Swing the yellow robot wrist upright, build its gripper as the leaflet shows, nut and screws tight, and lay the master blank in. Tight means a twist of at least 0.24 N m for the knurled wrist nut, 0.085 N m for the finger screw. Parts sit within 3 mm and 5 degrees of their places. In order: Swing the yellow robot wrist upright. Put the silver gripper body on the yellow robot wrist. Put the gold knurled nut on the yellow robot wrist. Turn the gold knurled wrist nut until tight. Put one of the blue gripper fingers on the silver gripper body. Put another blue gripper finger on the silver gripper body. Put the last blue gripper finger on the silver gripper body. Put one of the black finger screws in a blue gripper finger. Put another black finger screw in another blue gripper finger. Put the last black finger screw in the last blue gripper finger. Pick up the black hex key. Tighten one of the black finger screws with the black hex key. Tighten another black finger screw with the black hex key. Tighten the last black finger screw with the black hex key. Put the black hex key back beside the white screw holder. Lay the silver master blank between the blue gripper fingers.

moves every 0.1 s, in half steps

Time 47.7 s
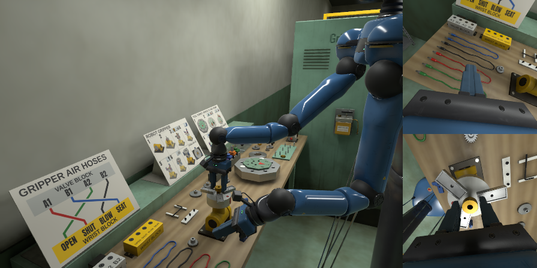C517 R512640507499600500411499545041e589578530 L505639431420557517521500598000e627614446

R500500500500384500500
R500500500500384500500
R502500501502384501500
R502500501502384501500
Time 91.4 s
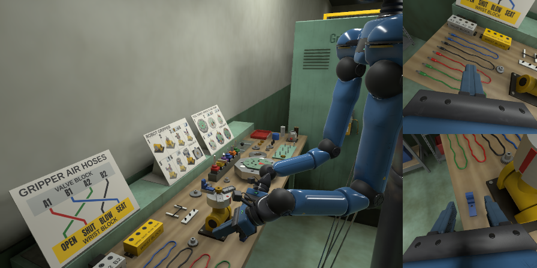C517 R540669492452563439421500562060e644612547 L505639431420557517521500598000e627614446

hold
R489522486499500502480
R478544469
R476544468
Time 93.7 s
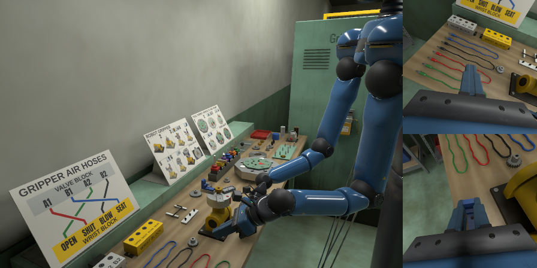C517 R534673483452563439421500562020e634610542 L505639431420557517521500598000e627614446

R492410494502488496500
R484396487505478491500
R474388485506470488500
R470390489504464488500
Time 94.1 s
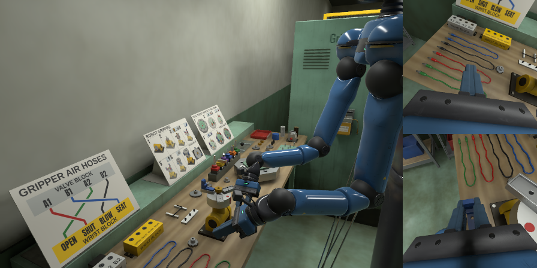C517 R531651481468568434412504547020e629608542 L505638431420557517521500598000e627614446

R459394497499456493500
R450404506497450496500
R444430518495452502500
R444462530492456507500
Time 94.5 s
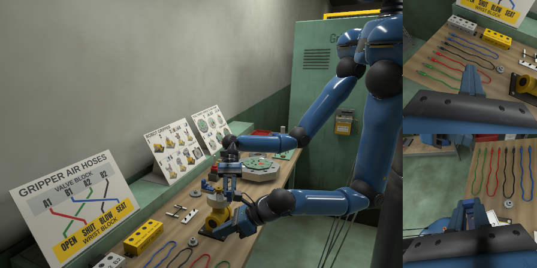C517 R520634483493566425401505514020e605596540 L505639431420557517521500598000e627614446

R449478534490460511500
R465494529493474510500
R483516520497488505500
R495518511
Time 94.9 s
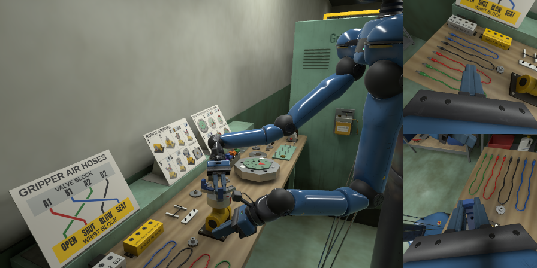C517 R513635489503563422400500497020e590582543 L504639431420557517521500598000e627614446

hold
R502498501
hold
hold
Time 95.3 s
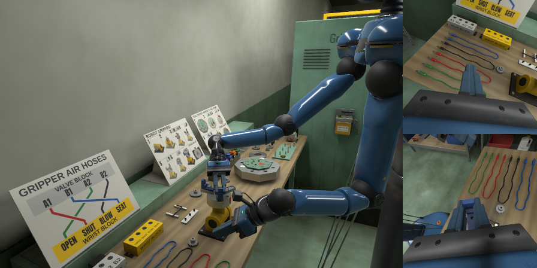C517 R513635489502563422400500497020e590582543 L505639431420557517521500598000e627614446

R500502500
R501504498
R501506498
R501508498
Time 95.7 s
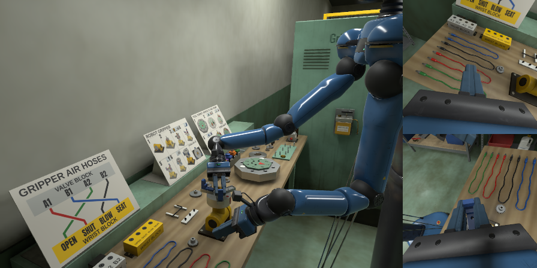C517 R513637489502563422400500497020e589581543 L505639431420557517521500598000e627614446

R500508500
R502510501
hold
hold
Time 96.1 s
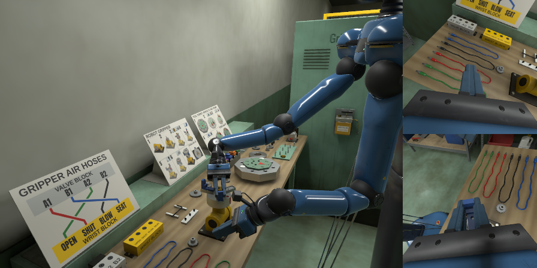C517 R513638489502563422400500497020e589581543 L505639431420557517521500598000e627614446

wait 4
R500500500500500500514
R500500500500500500510
hold
hold
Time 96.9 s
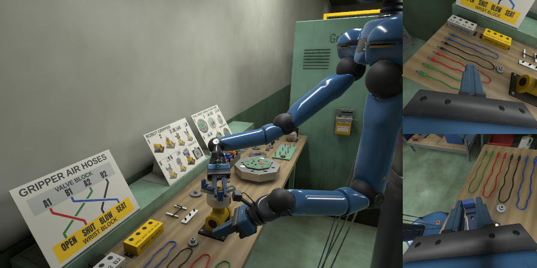C517 R513638489502563422400500497033e589581543 L505639431420557517521500598000e627614446

hold
hold
hold
hold
R501486503
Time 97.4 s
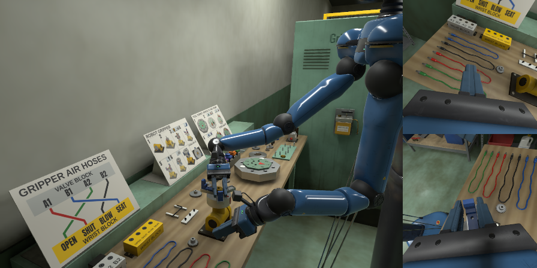C517 R513638489502563422400500497030e589581543 L505639431420557517521500598000e627614446

R500470509
R500446518
R503432529501498503500
R521462560509490518500
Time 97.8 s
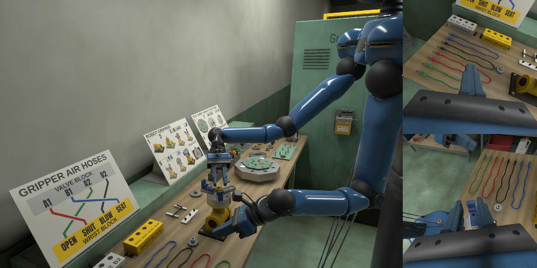C517 R514626494501564423400497496030e592584545 L505639431420557517521500598000e627614446

R538504593517480533500
R547528610522472540500
R548530612525470540500
R549532610528466537500
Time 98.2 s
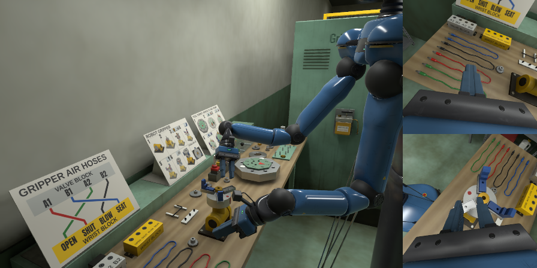C517 R524632518495576435408471474030e604596552 L505639431420557517521500598000e627614446

R549534610529462535500
R551534611531458532500
R551534611533456528530
R553532612535452524500
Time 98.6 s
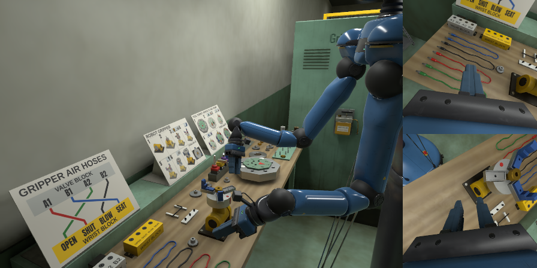C517 R534639542493588452430462440030e615602557 L505639431420557517521500598000e627614446

R555532613535450520500
R555532613534448517500
R555530613533446515500
R555530613534444508500
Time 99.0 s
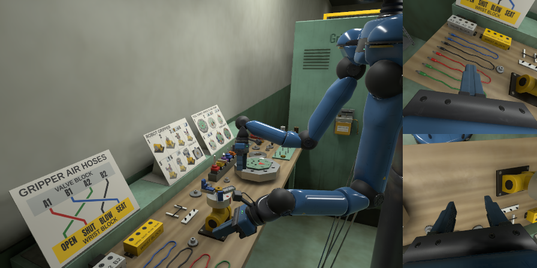C517 R546645566496596473464473410060e623606560 L505639431420557517521500598000e627614446

R555528613533444506500
R556526614532444503500
R556524614532446498500
R556522614530446495500
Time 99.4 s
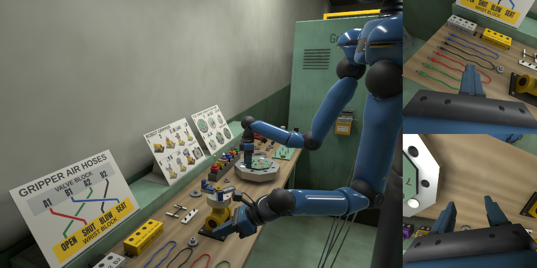C517 R558651591501600495504495400060e629608563 L505639431420557517521500598000e627614446

R556518614529446492500
R558516615526448489500
R558514615525450486500
R557512612523452485500
